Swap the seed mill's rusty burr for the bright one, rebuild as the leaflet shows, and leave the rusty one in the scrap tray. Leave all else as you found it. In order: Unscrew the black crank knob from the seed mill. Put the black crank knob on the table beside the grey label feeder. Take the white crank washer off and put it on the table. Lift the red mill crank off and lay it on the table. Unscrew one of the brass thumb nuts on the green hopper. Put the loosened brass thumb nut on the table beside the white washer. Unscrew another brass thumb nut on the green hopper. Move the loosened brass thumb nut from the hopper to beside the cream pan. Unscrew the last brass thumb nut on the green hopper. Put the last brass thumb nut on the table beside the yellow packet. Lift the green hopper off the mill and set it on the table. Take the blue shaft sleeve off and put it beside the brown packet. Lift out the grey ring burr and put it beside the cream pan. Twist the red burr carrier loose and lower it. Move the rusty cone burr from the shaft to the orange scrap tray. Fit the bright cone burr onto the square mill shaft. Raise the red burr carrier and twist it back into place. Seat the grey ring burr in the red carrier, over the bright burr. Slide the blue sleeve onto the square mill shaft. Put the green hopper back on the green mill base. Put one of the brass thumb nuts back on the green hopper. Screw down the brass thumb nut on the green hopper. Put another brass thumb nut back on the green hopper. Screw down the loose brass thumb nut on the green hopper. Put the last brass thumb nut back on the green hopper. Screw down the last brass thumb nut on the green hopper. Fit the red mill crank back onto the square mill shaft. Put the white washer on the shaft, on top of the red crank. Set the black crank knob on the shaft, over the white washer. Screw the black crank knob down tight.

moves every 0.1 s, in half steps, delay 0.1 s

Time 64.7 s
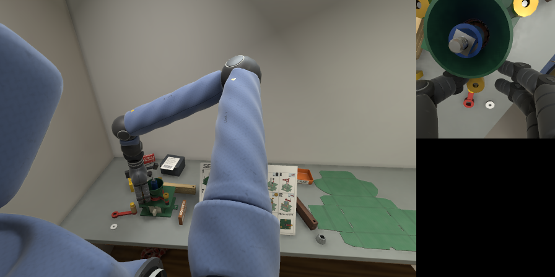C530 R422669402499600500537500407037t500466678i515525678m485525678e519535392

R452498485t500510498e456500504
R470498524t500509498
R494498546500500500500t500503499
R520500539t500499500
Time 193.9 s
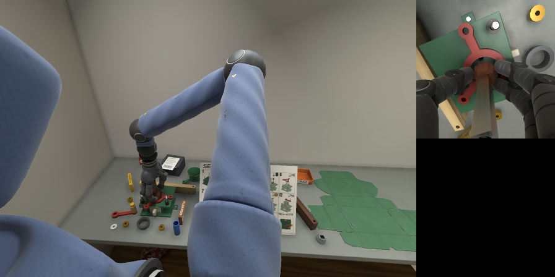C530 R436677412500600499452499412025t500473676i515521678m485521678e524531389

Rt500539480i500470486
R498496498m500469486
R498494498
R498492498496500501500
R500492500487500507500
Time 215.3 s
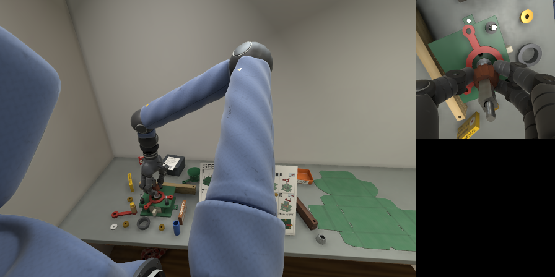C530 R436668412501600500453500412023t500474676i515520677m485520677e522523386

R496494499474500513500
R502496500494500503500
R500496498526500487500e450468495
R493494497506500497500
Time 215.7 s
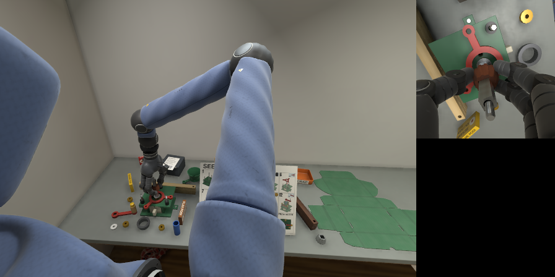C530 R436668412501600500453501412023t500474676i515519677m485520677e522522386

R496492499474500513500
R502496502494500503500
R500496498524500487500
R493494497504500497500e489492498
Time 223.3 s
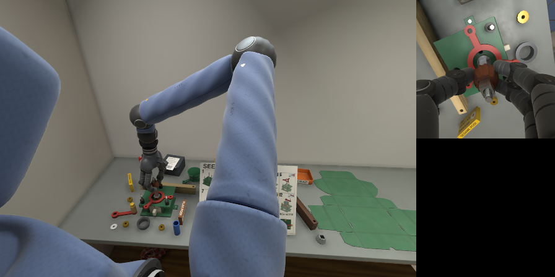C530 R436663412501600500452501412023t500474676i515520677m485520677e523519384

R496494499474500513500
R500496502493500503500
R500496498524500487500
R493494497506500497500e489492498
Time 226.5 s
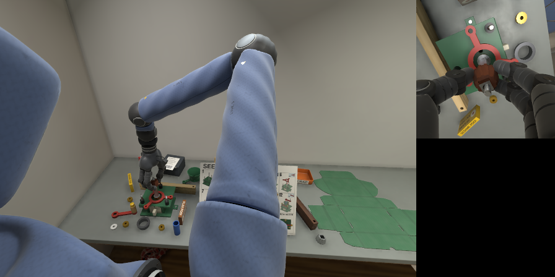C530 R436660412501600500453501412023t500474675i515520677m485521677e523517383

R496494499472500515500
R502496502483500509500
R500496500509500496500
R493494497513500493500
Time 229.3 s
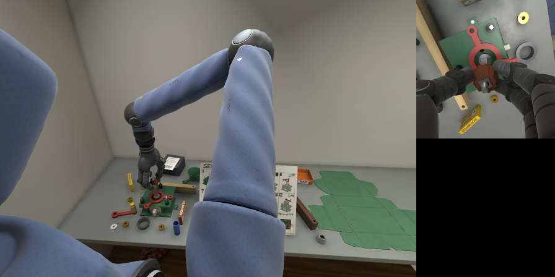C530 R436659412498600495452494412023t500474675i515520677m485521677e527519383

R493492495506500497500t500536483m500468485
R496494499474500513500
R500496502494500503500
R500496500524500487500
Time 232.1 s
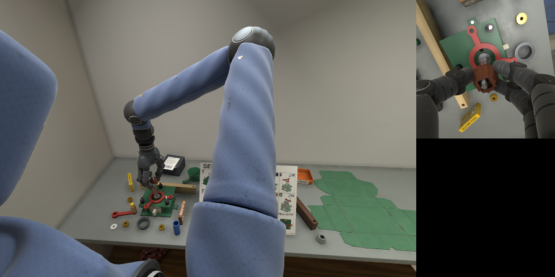C530 R436657412497600493452492412023t500474676i515519677m485520677e529519383

R493494497513500492500
R493494497
hold
hold
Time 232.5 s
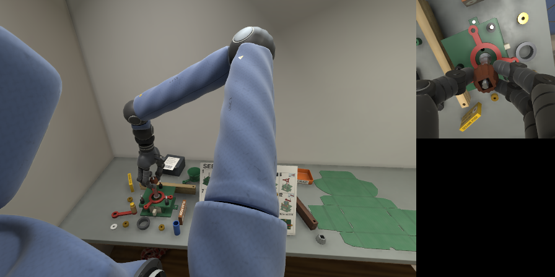C530 R436657412501600499453499412023t500474676i515519677m485520677e526517382

hold
R498498498489500506500
R498500500483500509500
R498500498507500497500e486490499
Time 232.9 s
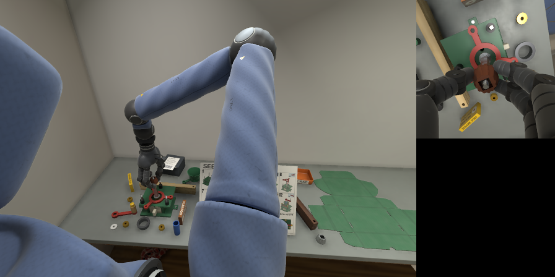C530 R436657412498600494452493412023t500474676i515519677m485521677e530520383

R495496497532500484500
R493496497507500495500
R498496500474502513500
R502496502493500503500
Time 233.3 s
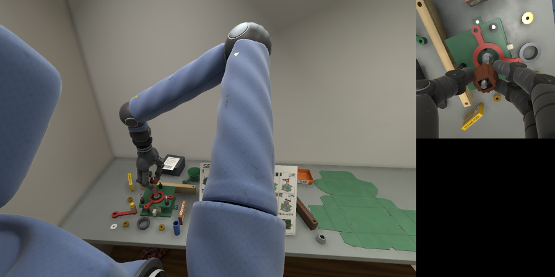C530 R436657412501600498452499412023t500474676i515519677m485520677e528519383

R500496498526500487500
R491494496506500497500e487492498
R494494499474500513500
R500496502494500503500
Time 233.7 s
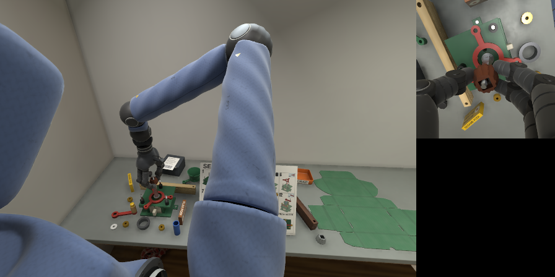C530 R436657411500600498452498412023t500474676i515519677m485520677e528518382

R500496498526500487500
R493494495506500497500
R496494499474500513500e544532508
R500496502494500503500
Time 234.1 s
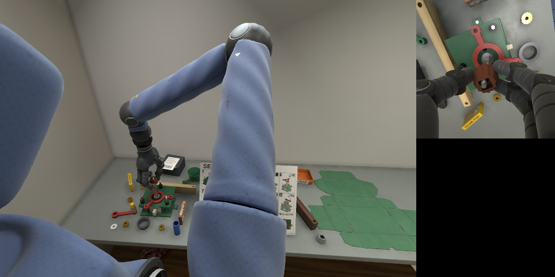C530 R436657411500600498452498412023t500474676i515519677m485520677e528518382

R498496498526500487500
R493494495506500497500
R496494501474500513500
R500496502494500503500t500536482i500473488e510506500
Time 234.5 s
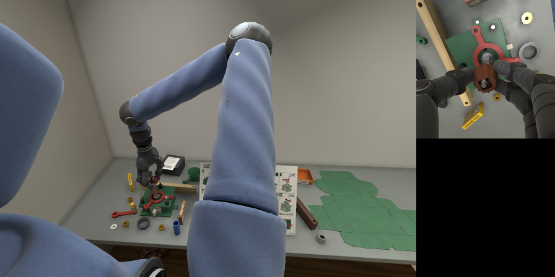C530 R436656411500600498452499412023t500474676i515519677m485520677e529518382

R498496498526500487500
R493494495506500497500
R496494501474500513500
R500496502494500503500
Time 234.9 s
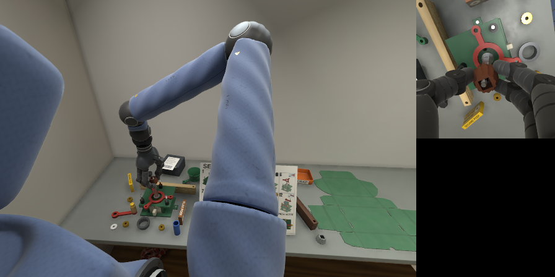C530 R436656411500600499452499412023t500474676i515519677m485520677e528518382

R498496498524500487500e454468492
R493494495504500497500
R496494499474500513500
R500496502494500503500
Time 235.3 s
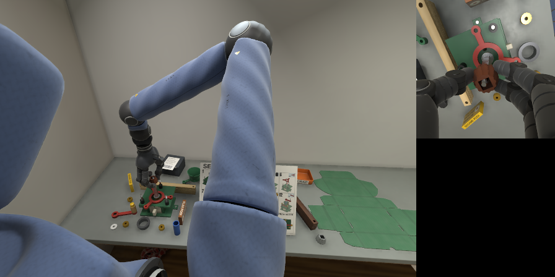C530 R436656411501600498452499412023t500474676i515519677m485520677e528517382

R498496500524500487500
R493494495506500497500e491492498
R496494499476500513500e546532508
R500496502494500503500
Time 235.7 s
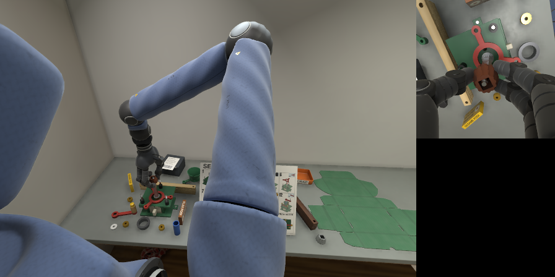C530 R436655411501600498452499412023t500474676i515519677m485520677e528517382

R498496500524500487500
R493494495506500497500e491494498
R496494499472502515500e548534507
R502496502481502510500
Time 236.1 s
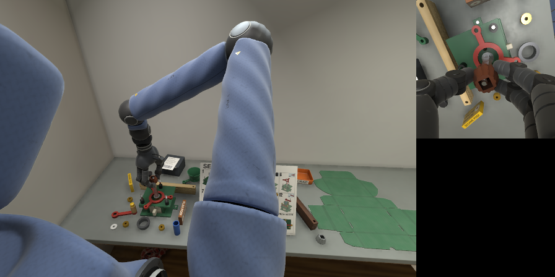C530 R436655411500600498452499412023t500474676i515519677m485520677e529517382

R500496500509500496500
R493494497513500493500
R493494497506500497500
hold
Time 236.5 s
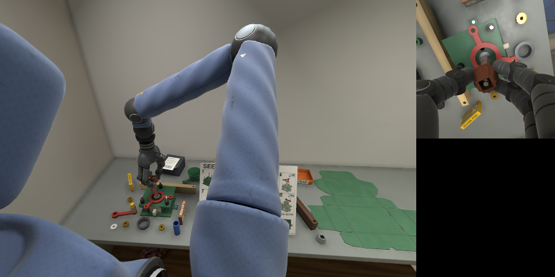C530 R436655412500600499452499412023t500474676i515519677m485521677e526515381

hold
R500500500487500507500
R500500500481500510500
R498500498507500497500
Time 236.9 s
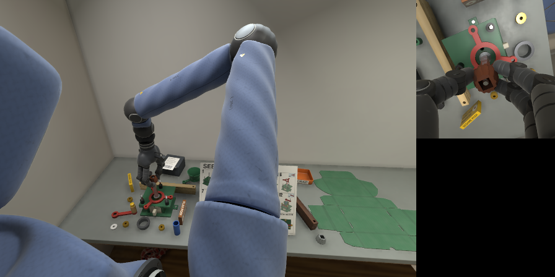C530 R436655412497600494452493412023t500474675i515519677m485521677e530518382

R495498495531500482500
R493496495507500495500i500473488m500467484
R498496500474500513500e544532508
R502496502495500505500
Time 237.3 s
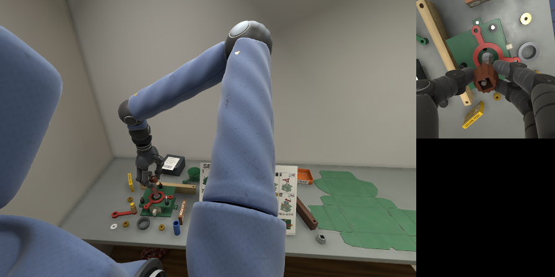C530 R436655411501600498452499412023t500474675i515519677m485520677e528517382

R498496498526500487500
R493494495506500497500
R496494501474500513500
R500496502494500503500
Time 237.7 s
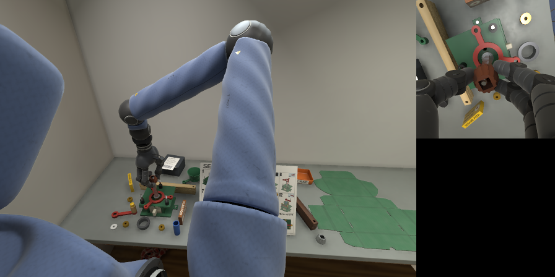C530 R436655411500600498452499412023t500474675i515519677m485521677e529517382

R498496498526500487500e451466491
R493494495506500497500
R496494501474500513500
R501496504494500503500
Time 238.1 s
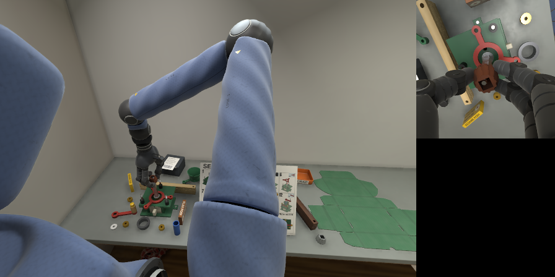C530 R436654411500600498452499412023t500474675i515519677m485521677e529517382

R498496498526500487500
R493494495506500497500e491492498
R496494501474500513500e544532508
R500496502494500503500
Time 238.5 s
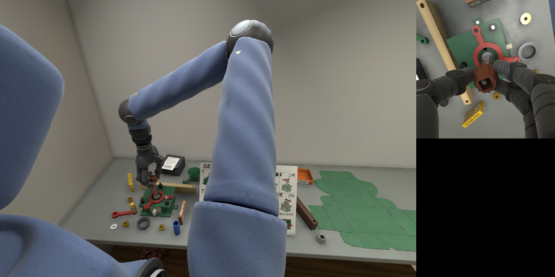C530 R436654411501600498452499412023t500474675i515519677m485521677e528516381

R498496498524500487500
R493494497506500497500
R496494501474500513500
R500496502494500503500e513506502
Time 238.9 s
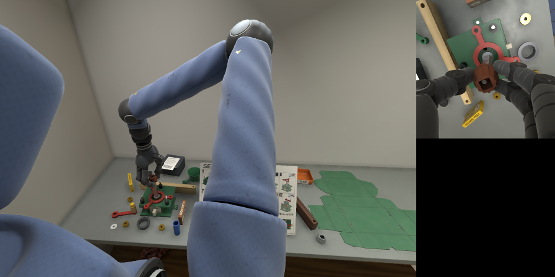C530 R436654412501600499452499412023t500474675i515519677m485521677e528517382

R498496498524500487500e453464490
R493494495506500497500
R496494501474502513500
R502496502495502505500
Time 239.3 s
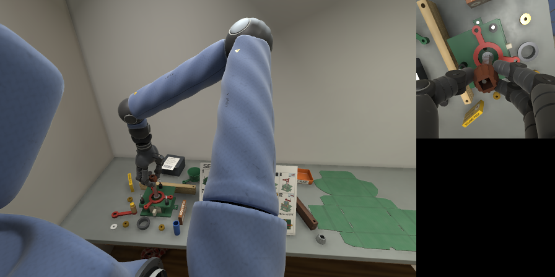C530 R436654411501600498452499412023t500474675i515519677m485521677e528516381

R498496498530500486500
R493494495528498485500
R493494497511500492500
hold
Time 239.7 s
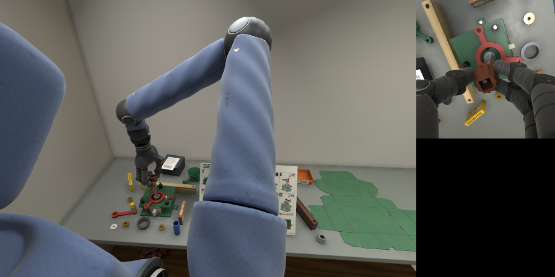C530 R436653412506599510453511412023t500474675i515519677m485521677e520511380

hold
R500498500496500503500
R498498502476500513500e546528508
R500498502463500519500
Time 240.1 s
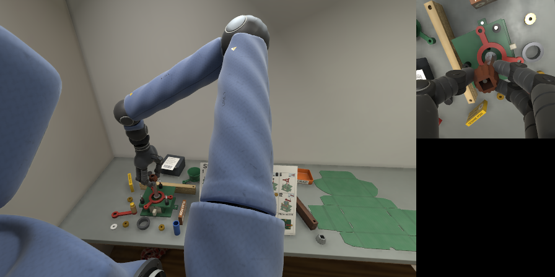C530 R436653412505600506453508412023t500474675i515519677m485521677e524513381

R500496500493500505500
R495496497526500487500
R493494495506500497500
R496494501474500513500e546532508
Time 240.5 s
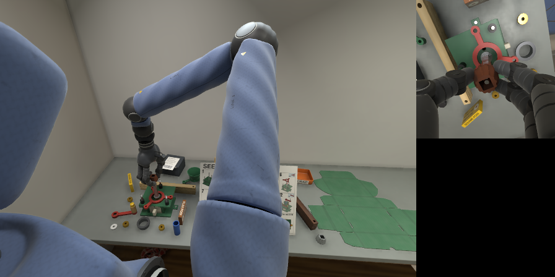C530 R436653411503600504453505412023t500474675i515519677m485521677e525514381

R503496504494500503500
R500498500526500487500
R493494495506500497500
R496496499474500513500
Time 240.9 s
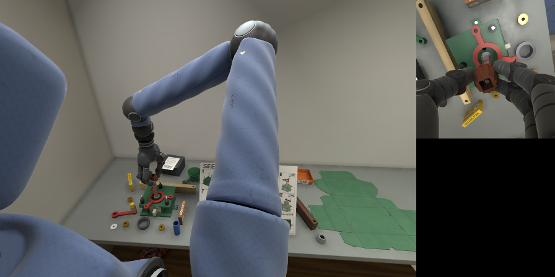C530 R436653412503600504453505412023t500474675i515519677m485521677e525513380

R503498504494502503500
R502498500526500487500e453466490
R495494495506500497500
R495496497474500513500
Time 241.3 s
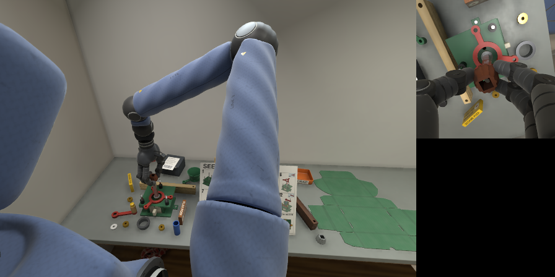C530 R436653412503600504453505412023t500474675i515519677m485521677e525513380

R502498502494500503500
R502498502526500487500
R493494495506500497500e487490498
R495494497474500513500
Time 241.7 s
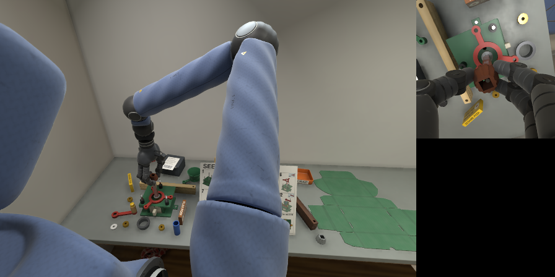C530 R436652412503600504453505412023t500474675i515519677m485521677e525513380

R502496502494500503500
R502498500526500487500
R493494495506500497500
R493494497472500513500
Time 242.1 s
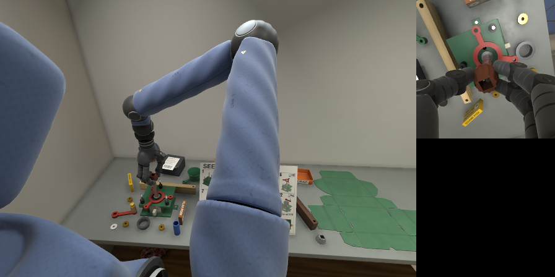C530 R436652412503600504453505412023t500474675i515519677m485521677e526513380

R505498503483500509500e529522505
R504498501509500496500
R495484495513500493500
R491474494
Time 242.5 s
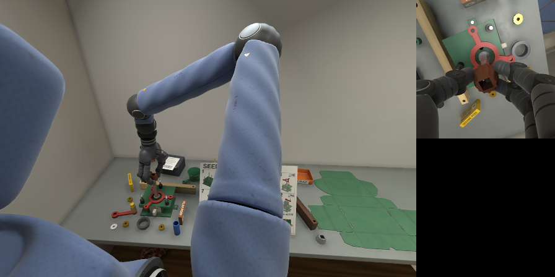C530 R436652412499600498453498412023t500474675i515519677m485521677e527513380

R495476497
R500482500
R500488500
hold
